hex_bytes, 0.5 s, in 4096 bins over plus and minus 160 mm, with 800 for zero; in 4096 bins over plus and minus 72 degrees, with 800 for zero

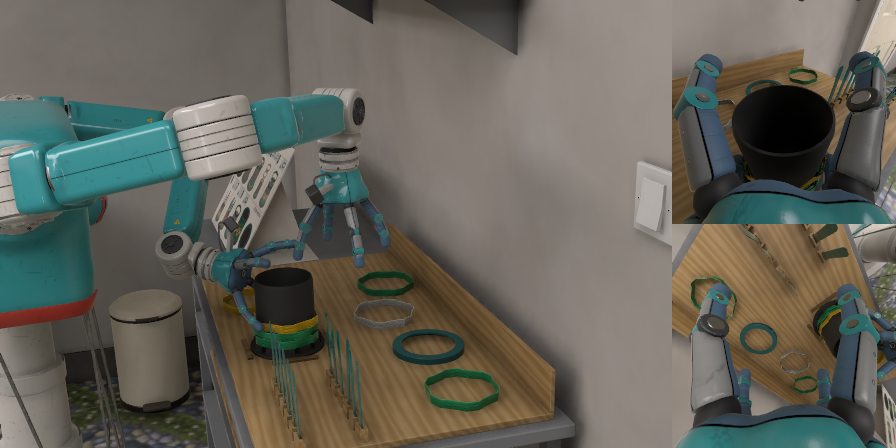R -8 435 1319, 0 100 0, -34 0 94, 126, tips 0 -73 123, 72 0 123, 0 72 123, -72 0 123. L -119 545 1460, 90 15 -40, -20 -70 -69, 126, tips 0 81 118, 79 0 119, 0 -86 115, -85 0 115. Base. Camera 1492, -1 29 96, 100 4 0

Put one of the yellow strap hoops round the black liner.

80080080080080080000080080080080080080080080080080080080081B8177FF8008008000008008817A28AB80079980075F7A47678007A6800800800
